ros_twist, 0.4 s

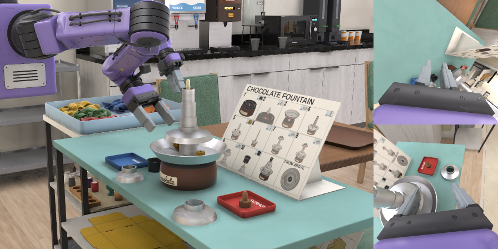R 375 -302 211, 29 -67 -69, -92 -39 -1, 79. L 684 111 229, 9 -53 -84, 15 -83 54, 26. Base. Camera -310 -1543 537, 51 83 -23, 85 -53 0

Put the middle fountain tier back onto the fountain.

right_twist: {linear: {x: -0.016, y: -0.223, z: -0.095}, angular: {x: 0.05, y: 0.01, z: -0.45}}
right_gripper: {position: 0.079}
left_twist: {linear: {x: 0.000, y: 0.000, z: 0.000}, angular: {x: 0.00, y: 0.00, z: 0.00}}
left_gripper: {position: 0.026}
cmd_vel: {linear: {x: 0.000, y: 0.000}, angular: {z: 0.000}}
